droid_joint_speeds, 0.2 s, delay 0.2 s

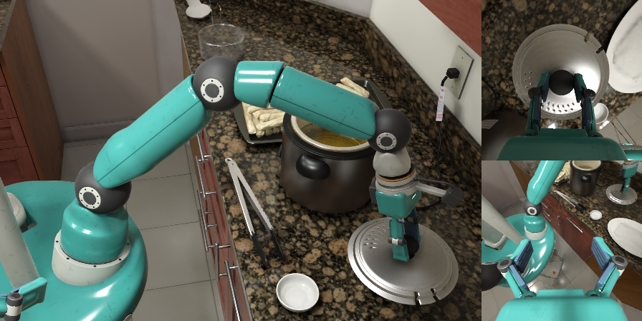R joints -14 7 86 39 97 87, 340 -52 391, -31 80 -52, 93 36 0, 96. L joints 29 25 67 -10 58 161, 549 530 153, 36 6 -93, 18 -98 0, 41. Torso joints 552. Camera 770 -96 866, -55 51 -66, 68 74 2

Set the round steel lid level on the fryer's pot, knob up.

[0.00, 0.00, 0.00, 0.00, 0.00, 0.00, 0.00, 0.06, -0.23, -0.29, -0.03, 0.47, 0.11, 0.67, 0.000]
